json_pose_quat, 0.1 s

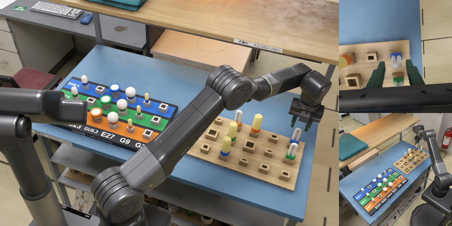R 649 -462 983, 12 0 -99, -4 -100 0, 41. Base. Camera -411 -335 1997, 66 25 -71, 36 -93 1
{"arm": {"position": [0.649, -0.462, 0.983], "rotation": [0.001, -0.998, 0.022, -0.060], "gripper": 0.041}, "base": [0.000, 0.000, 0.000]}

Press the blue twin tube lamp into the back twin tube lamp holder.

{"arm": {"position": [0.648, -0.463, 0.963], "rotation": [0.001, -0.999, 0.022, -0.025]}}
